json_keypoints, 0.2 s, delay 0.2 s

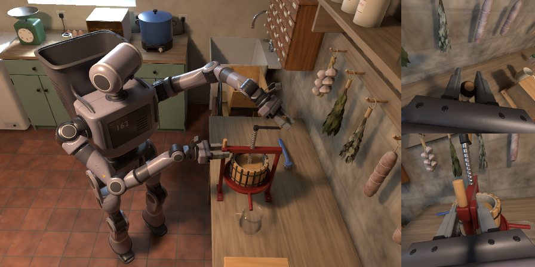R 536 205 299, 57 82 -7, 82 -58 0, 38. L 710 364 466, 86 20 -46, 23 -97 0, 28. Camera 1098 -531 1195, -52 54 -66, 70 71 3
{"right": {"points": [467.3, 107.5, 307.3, 512.4, 222.1, 298.5, 559.9, 188.7, 298.8]}, "left": {"points": [606.6, 340.4, 521.3, 715.7, 340.9, 465.9, 704.8, 388.0, 465.9]}}

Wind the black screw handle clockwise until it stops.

{"right": {"points": [468.1, 107.1, 307.1, 528.8, 210.7, 298.6, 545.2, 199.2, 298.7]}, "left": {"points": [609.0, 344.8, 519.9, 717.6, 348.6, 464.7, 707.8, 390.2, 464.7]}}
